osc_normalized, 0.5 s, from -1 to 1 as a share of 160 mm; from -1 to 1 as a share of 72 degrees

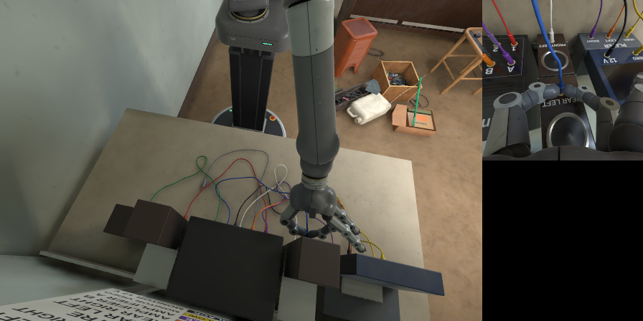R 756 322 211, 56 19 -81, -4 98 20, 4, tips 0 -18 158, 30 124 157, 0 10 161, -30 126 155. Base. Camera 876 158 863, -42 -10 -90, -22 98 0

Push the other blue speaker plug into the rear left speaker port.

[-0.024, -0.005, -0.049, 0.000, -0.016, 0.014, 0.83, 0.000, -0.077, 0.023, 0.000, 0.000, 0.005, 0.000, 0.108, 0.045, 0.000, -0.007, 0.001, 0.000, 0.000, 0.000]
